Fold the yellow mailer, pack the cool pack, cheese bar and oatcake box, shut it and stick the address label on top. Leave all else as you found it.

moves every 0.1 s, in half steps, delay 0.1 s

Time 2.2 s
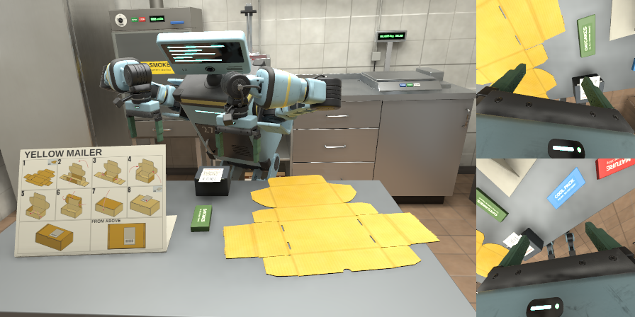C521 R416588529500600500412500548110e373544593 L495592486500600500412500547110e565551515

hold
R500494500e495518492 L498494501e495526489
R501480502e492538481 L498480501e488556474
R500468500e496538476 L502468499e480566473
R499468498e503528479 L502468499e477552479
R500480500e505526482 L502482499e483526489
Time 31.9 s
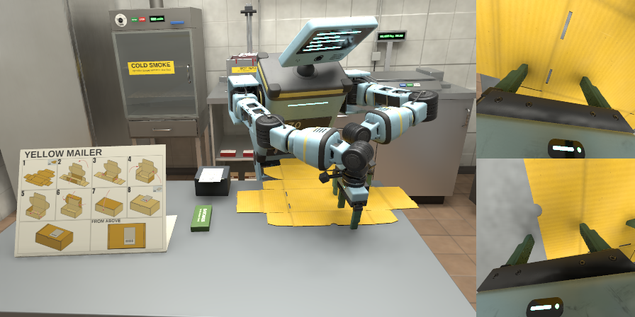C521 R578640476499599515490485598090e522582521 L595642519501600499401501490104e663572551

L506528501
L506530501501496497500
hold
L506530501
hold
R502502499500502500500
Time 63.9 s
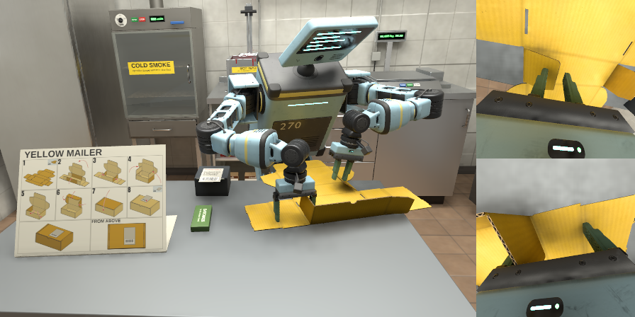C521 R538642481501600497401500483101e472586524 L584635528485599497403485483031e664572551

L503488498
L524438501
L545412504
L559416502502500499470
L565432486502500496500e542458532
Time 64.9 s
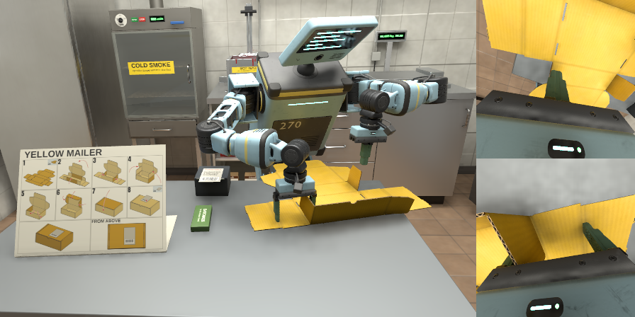C521 R538642481501600497401500483101e472586524 L606614514496600498401496484000e671560557

L534500392493500493500e465496475
L527504387491500497500e458498475
L521506386489500498500
L521508386488500496500
L521508386486500497500
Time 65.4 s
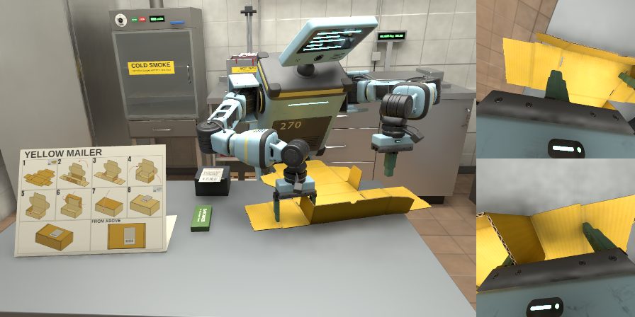C521 R538642481501600497401500483101e472586524 L615613486501600492401500484000e659561550

L519508394487500499500
L511506433492500498500
L503506472
hold
hold
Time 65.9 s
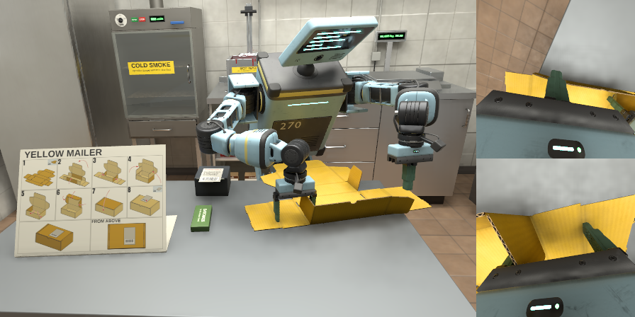C521 R538642481501600497401500483101e472586524 L618614469502599486401500484000e650562546

hold
hold
L500504493
L499506491
hold
hold
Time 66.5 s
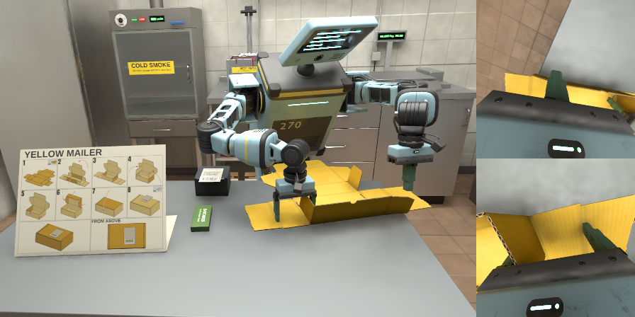C521 R538642481501600497401500483101e472586524 L618614469502599485401500484000e649563546

L501504494
hold
L499508496
L501538497
L501576497500498500500
L503596498
L504596499503498501500
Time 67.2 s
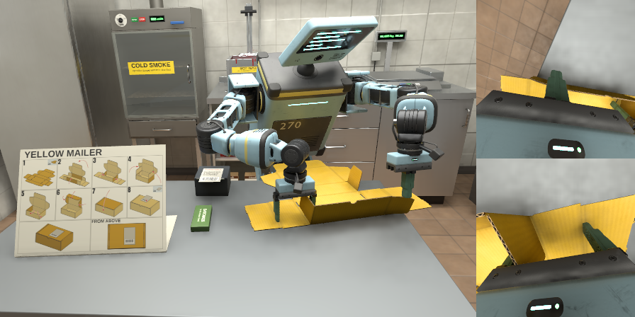C521 R538642481501600497401500483101e472586524 L618625469503599485401500483000e650569546

L516582513511500502500
L530564528521500503500
L535536539529500505500
L524514544533500507500
L512502552525500505500
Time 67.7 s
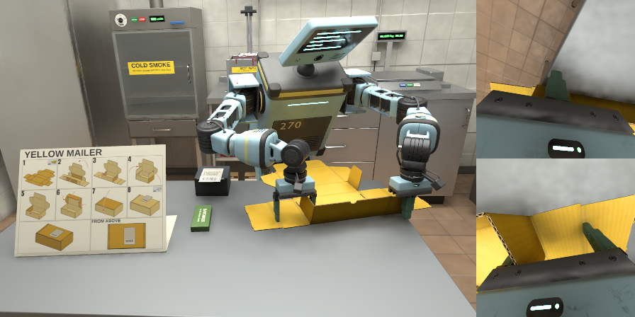C521 R538642481501600497401500483101e472586524 L624641476499600502402500483000e651577546

L502502561513500501500
L489496564
L473486561497500499500e553480523
L456482550493500500500
L445486540490500499500
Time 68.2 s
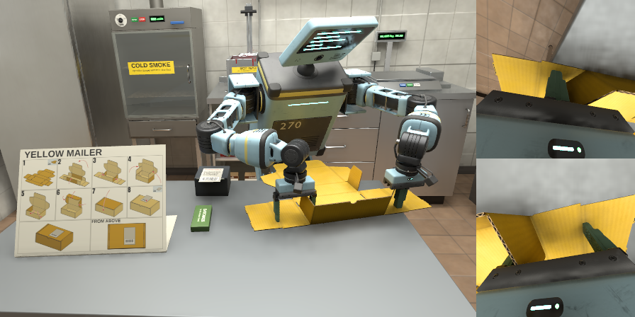C521 R538642481501600497401500483101e472586524 L621638492499600508402500482000e664574551

L434494524489500498500
L428500506487500499500
L429508487486500504500
L435512470487500509500
L447516458490500511500
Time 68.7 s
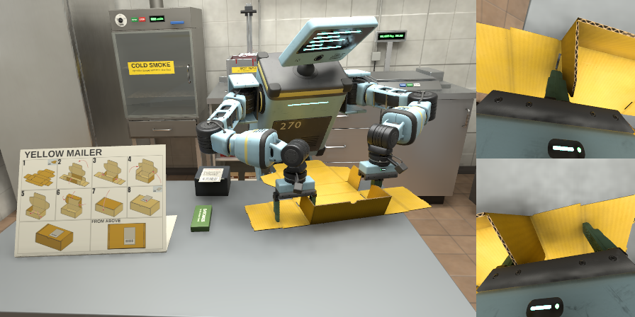C521 R538642481501600497401500483101e472586524 L603637495498600496402497482000e659574549

L457514449492500510500
L471512445494502509500
L483508452497502507500
L499480491499500503500
L515444538501500494500
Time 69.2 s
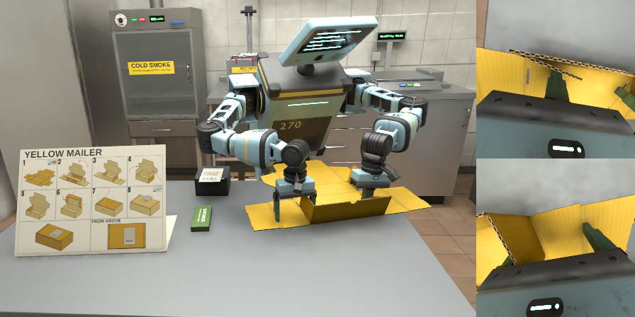C521 R538642481501600497401500483101e472586524 L595640484490599491402489483000e651576546

L530420550503500491500
L534416545506500491536e538440518
L529430552505498492500
L520452568500498493500
L511476583496500493500
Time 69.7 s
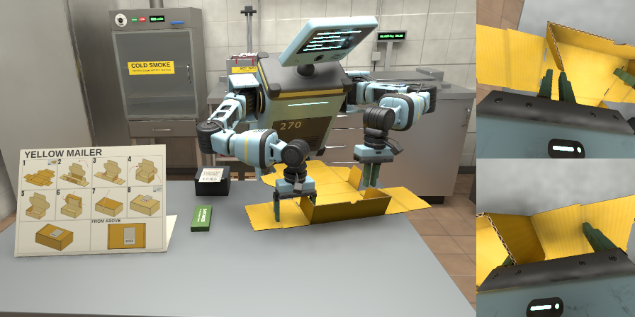C521 R538642481501600497401500483101e472586524 L601620498497600492402496482028e663563552

L503494596491500494500
L500502603490500495500
L499504605490500495500
L499504605490500495500
L499504601492498495500e518482517
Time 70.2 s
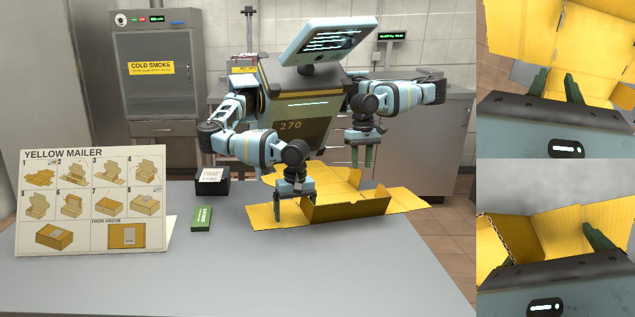C521 R538642481501600497401500483101e472586524 L601618525502598482401499483036e674560559

L499502565495498496500
L500502522499500498500
hold
hold
L501502497
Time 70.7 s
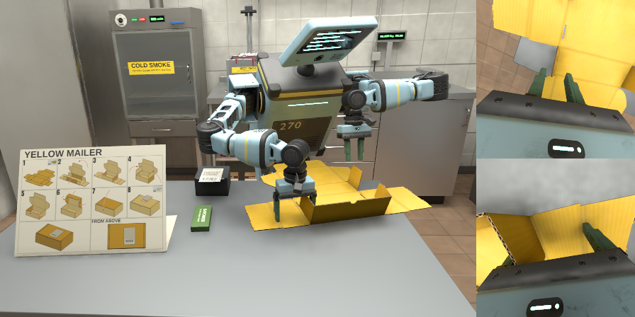C521 R538642481501600497401500483101e472586524 L601618537504598478402500483036e675558560

hold
hold
L499502498
hold
L501500497
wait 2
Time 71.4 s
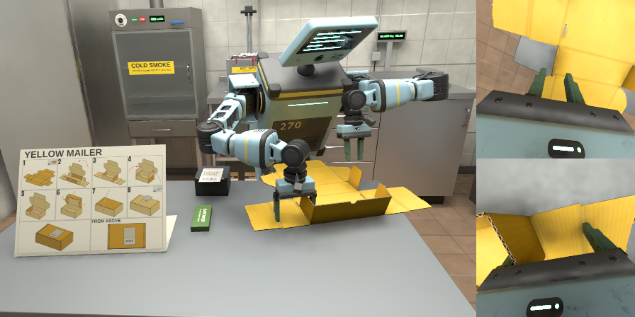C521 R538642481501600497401500483101e472586524 L601618537504598479402500483036e675558560

L498532497
L498560497
L497564495
L496548491
L497528492
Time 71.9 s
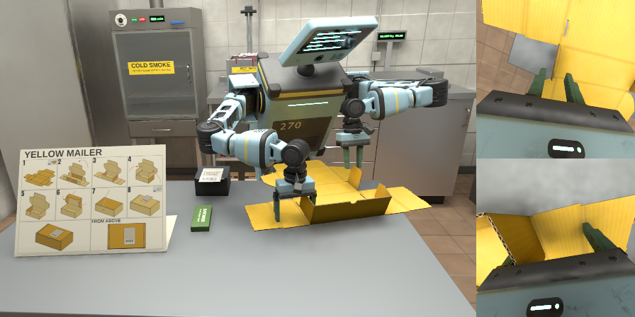C521 R538642481501600497401500483101e472586524 L601628537504598479402500483036e674565558

L499512496
hold
L501502497500500500497
hold
L501502497500500500497
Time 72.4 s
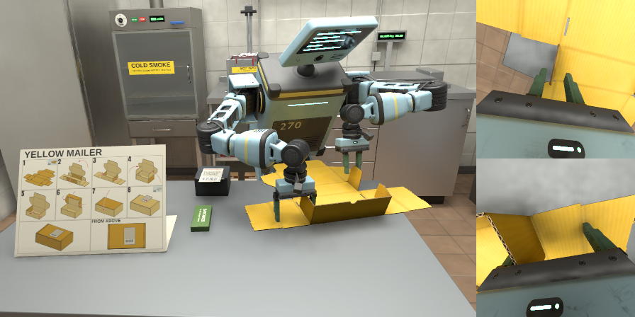C521 R538642481501600497401500483101e472586524 L601630536504598478402500483033e674566558

hold
L499502496500500500497
hold
L499500496502500499497
hold
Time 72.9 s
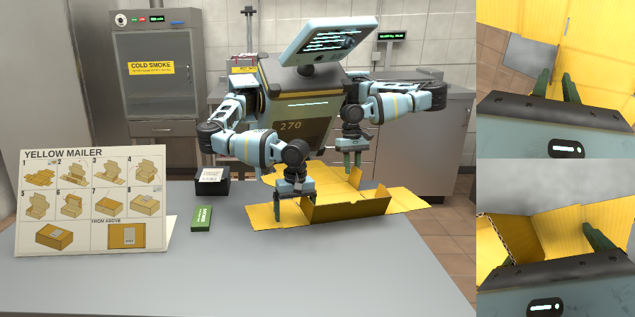C521 R538642481501600497401500483101e472586524 L601630536504598478402500483024e673565558

L501502497500500500497
hold
L501502497501500502497
hold
L499502496500500500497
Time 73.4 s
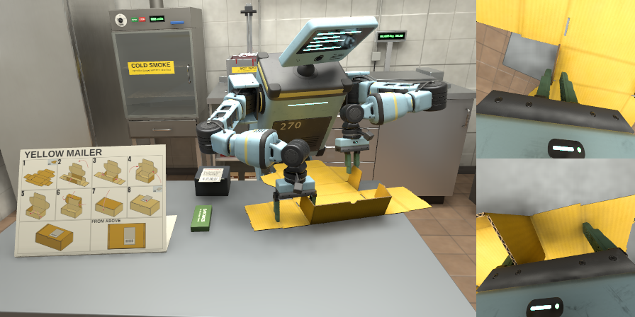C521 R538642481501600497401500483101e472586524 L601630536503598478402500483018e674566558

hold
L501502497502500499497
hold
L499502496500500500497
hold
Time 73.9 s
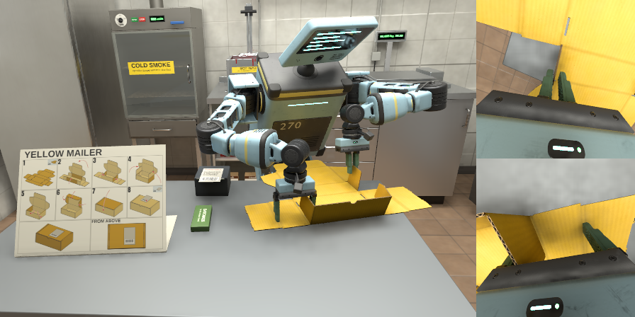C521 R538642481501600497401500483101e472586524 L601630536504598479402500483008e674566558

L501502497500500500497
hold
hold
L501502497
L501500497504500499497
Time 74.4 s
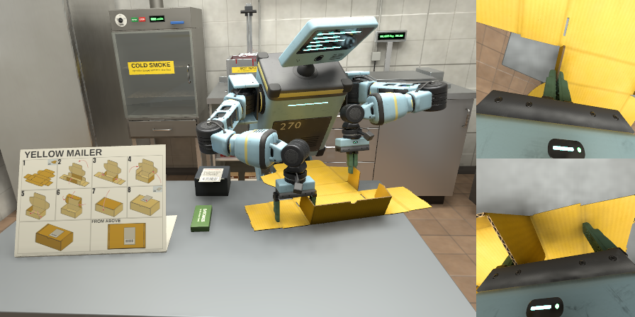C521 R538642481501600497401500483101e472586524 L600630536503598478402500483003e674566558

L501494490516500502500
L503488483529500505500
L503486479537500505507
L503486479537500505500e487498492
L502488477538500506500e486500490
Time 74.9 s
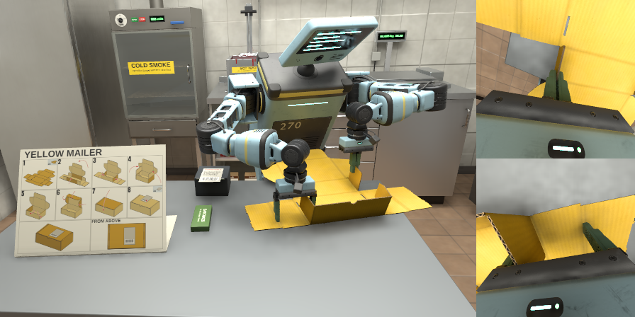C521 R538642481501600497401500483100e472586524 L601627533500600503401501483003e672566557

L502488475536500508500
L501490473536498508500
L501492473536498508500
L500494471534498509500
L501494468532500508500
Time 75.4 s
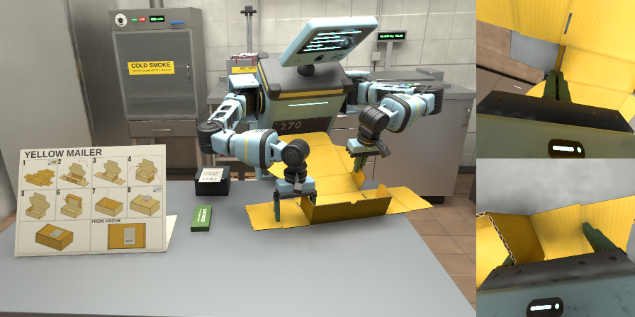C521 R538642481501600497401500484101e472586524 L602624528494593536401501483003e666569553

L502498463525500505500
L503502457515498505500
L500504467
hold
L494502487496496501500
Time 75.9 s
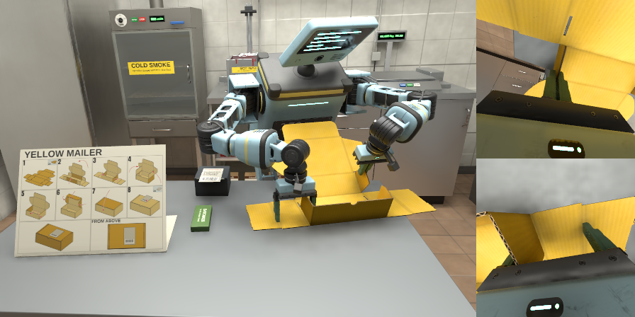C521 R538642480501600497401500484101e473586524 L604624522493586550401501484003e660572549

hold
hold
L502504470495500503500
L508506454495504503500
L507512445
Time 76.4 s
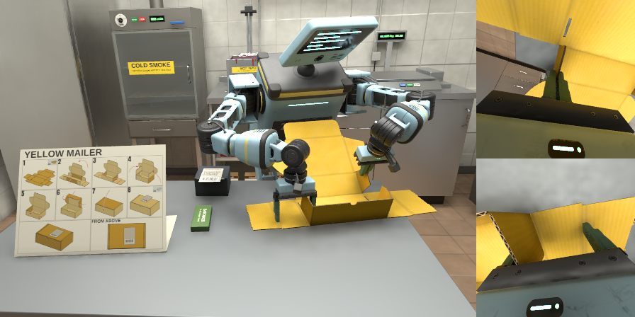C521 R538642480500600497401500485101e473586524 L605624518494586551401500487003e657572548

L503516446496500501500
L501524447
L502528451
L501532461
L500534471
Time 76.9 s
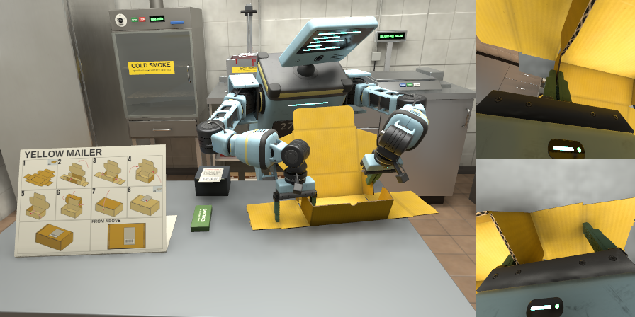C521 R538642480500600497401500485101e473586524 L607628507494586551401501488003e648574545

R498528504506498501500 L498528482
hold
hold
hold
L501520487497500499500
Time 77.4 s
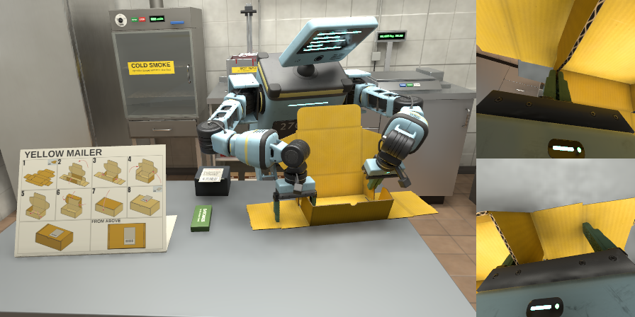C521 R538642480500600498401500484101e473586524 L607630505494587550401500488003e646575544

L502526477498502501500
L502526477498502501500
L502524484
L502518492496500501500
L501514494
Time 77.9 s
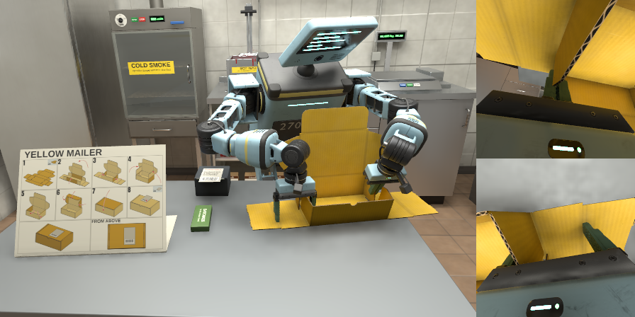C521 R538642480500600498401500484101e473586524 L607633502495586550401500489003e642577543

hold
L501512497
R498522504 L501512497497500499490
R498484501506500501500e502482496
R499440496506504501500
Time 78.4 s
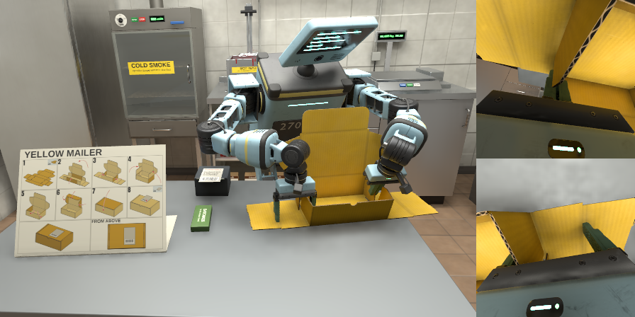C521 R537641481500600499401500484101e473585523 L607633502495586550401500489002e642577543

R502400489500506500500
R505394490500506500460
R519410474497504499460
R535432455494504499460
R555462438490502499460
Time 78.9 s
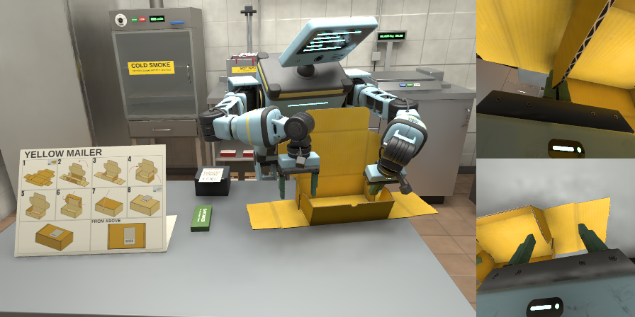C521 R541617474500600497401500489070e479573520 L607633502495586550401500490002e642577543

R566486426487500499460
R572500420486500500460
R568508425486500500460
R546544453490500499473
R517576486
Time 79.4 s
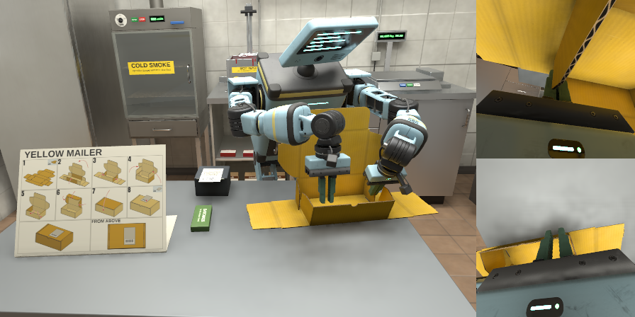C521 R558618457501599487401500489000e503572518 L607633502495586550401500489002e642577543

R499568517
R496532541497500499500
R494506554
R493498552
R497500533
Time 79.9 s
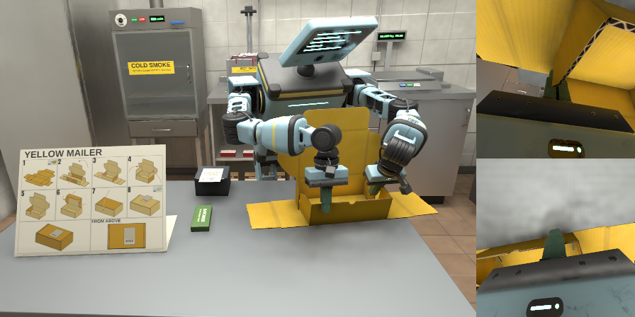C521 R557626467501599485401500490000e493577518 L607633502495586550401501490002e642577543

hold
R501504502
hold
L501512497498500501509
L502516496
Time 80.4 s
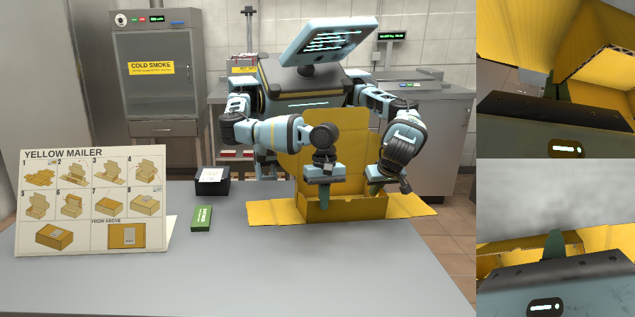C521 R557627468501599486401500490000e492577518 L607633502495586550401500490002e641577543

L504522495
L504528495
R501502497 L506532494
L503528498500500500500
hold
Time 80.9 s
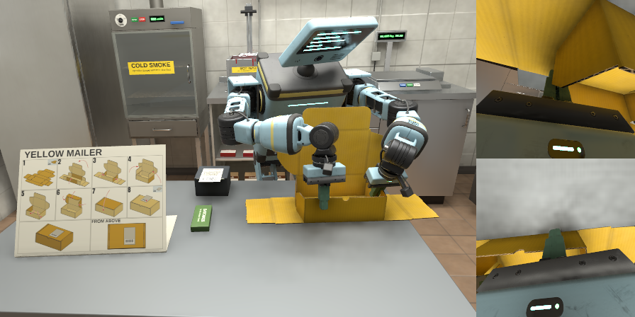C521 R557627468501599486401500489000e492577518 L608636501494587549401500489003e642578543

hold
hold
R466470496507510500500 L501516502502500499490
R430444498515518497500 L501514502
R407444508518514491500
R403464520517506486500 L501512502501500502500
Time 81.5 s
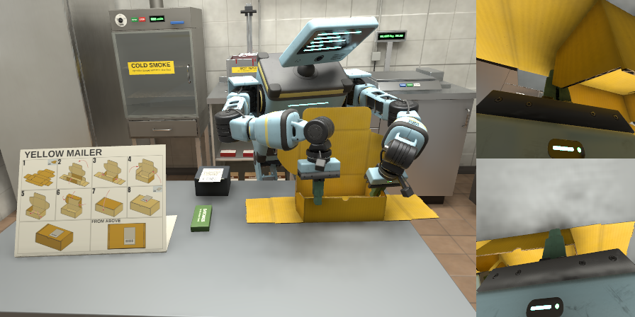C521 R547619469502600492400502498000e483574520 L608636501494587548401500489002e642578543

R400476527517504482500 L503508501500502512500
R400482534516502477500 L506504501500502519500
R402488544515500479500 L506504501503500515500
R404492551513500480500 L503504501502500506500
R408498557511500481500
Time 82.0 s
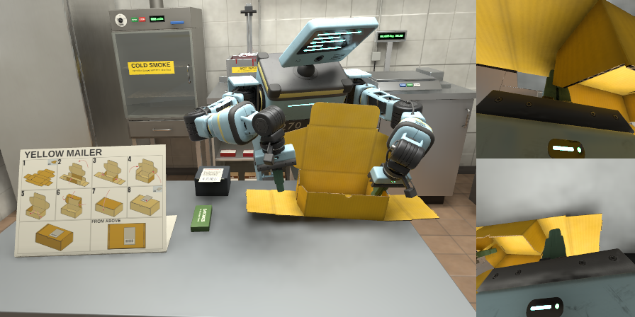C521 R521613478520598506402520501000e455576531 L609636501486586548401490489002e646579545

R411504561509502480500
R420524557509502477500
R429548549507502474500
R451572534506504472500e442514572
R471584521503504472500
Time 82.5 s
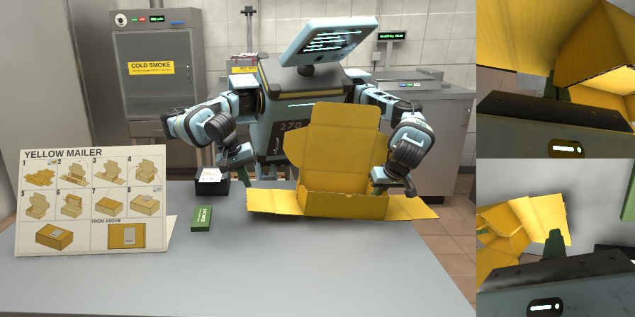C521 R499620492540591512408540505000e434580551 L609636501486586548401490489002e646579545

R483590514501504473500
R483586511499504477500
R490554507500502486500
hold
hold
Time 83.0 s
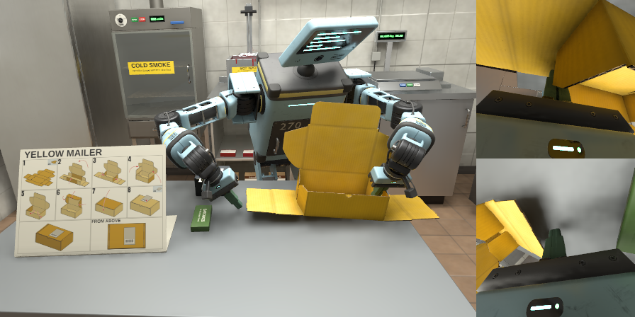C521 R495639495557581512418557508000e430585558 L608636501486586548401490489002e646579545

hold
hold
hold
R501500502
R499498503
hold
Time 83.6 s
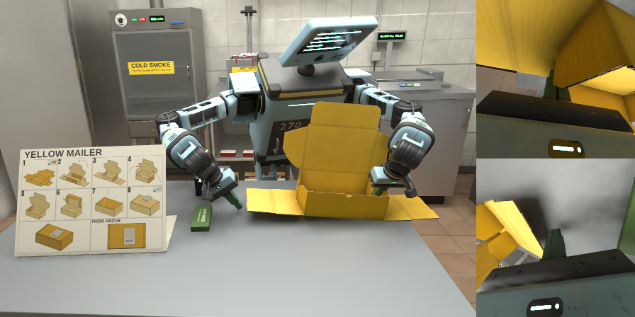C521 R496638496557581512418557508000e430585558 L609636501486586548401490489002e646579545

R500500500
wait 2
R522500500
R542498499
R540482500 L498504501501500497500
R524466501 L498506501501500494500
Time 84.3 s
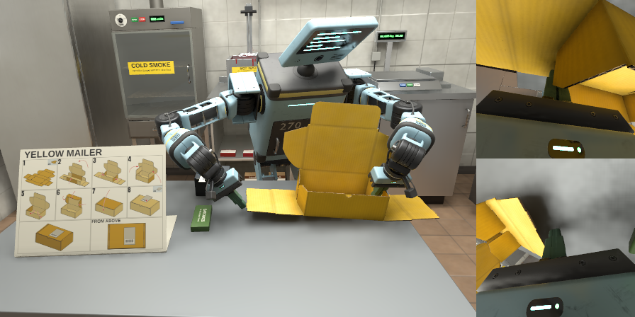C521 R501638496557581512418557508000e431585556 L609636501486586548401490489002e645579544

R516460499 L497508502502500492500
R519460500500500500520 L496508501501500490500
R526456500502500499500 L497510502502500492500
R532454501504500499500 L497510502500500493500
R536454500504500499500
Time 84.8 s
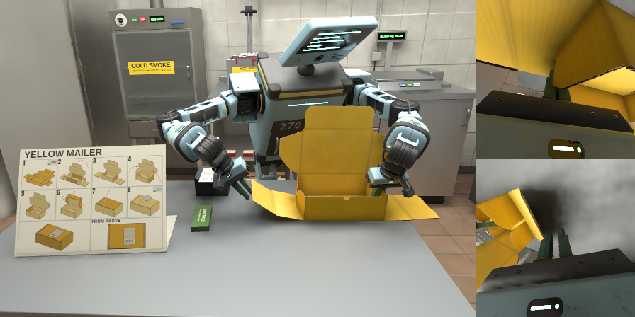C521 R506626496557581512418557508020e433584553 L608636501493587549401498489002e642578544

R538456499504500499530 L498512501
R547460498507498503500
R557466499509498506540e535490455 L498512501503498498500
R565478498511498510531e544490450
R565488498513498508527
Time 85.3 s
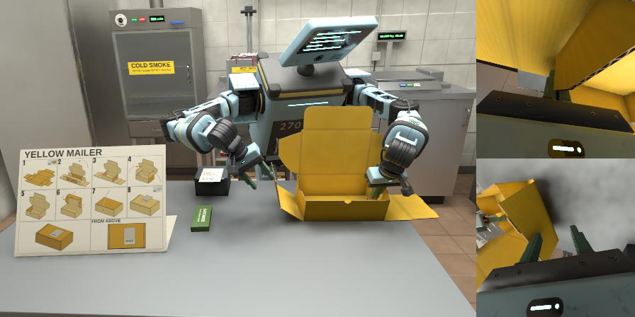C521 R518616496554582517416553511070e441582544 L608635501495588548401500490002e642578544

R563498497512498507500 L501512502
R560506497510500505495
R558510498509500503500
R554514498509500503500
R547520498508500502500
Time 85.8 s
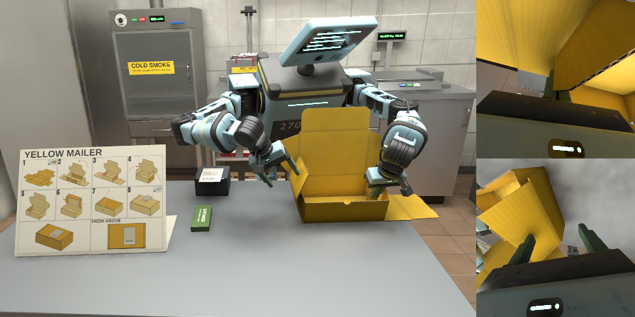C521 R535615496550582526414548515085e453583533 L608635501495588548401500489002e642578544

R542522499508500502483
R539524498505498504500
R539526498501496509486
R540524500500494514500
R538522499501492521500
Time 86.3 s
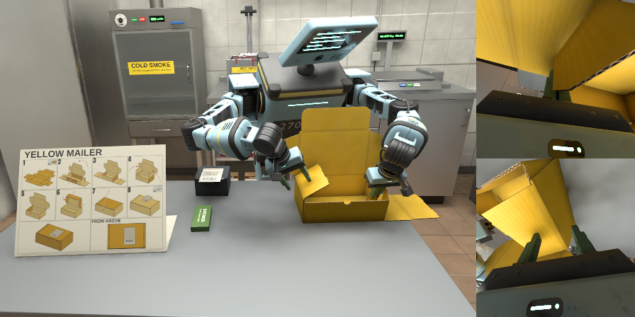C521 R545620496546584530411543515056e463585528 L608635501495588548401500489002e642578544

R529524500501490528500e556484473
R512528500500488533490e555476474
R502534499500486536500e555482478
R502540499500486536490
R498550501499488532500
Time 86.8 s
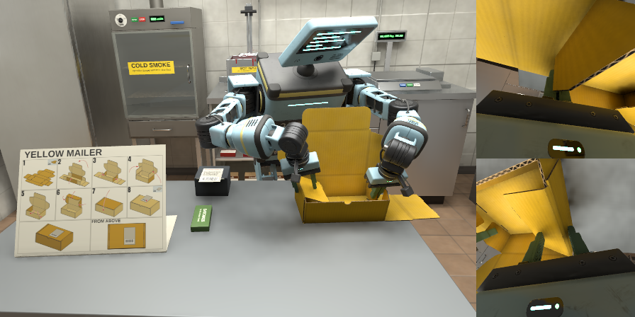C521 R549625496518592534402517506044e477579521 L608635501496588548401501490002e642578544

R496564501500490526500
R494582502503492522500
R491596501502496518500
R500504493500500500500 L500504493500500500500
hold
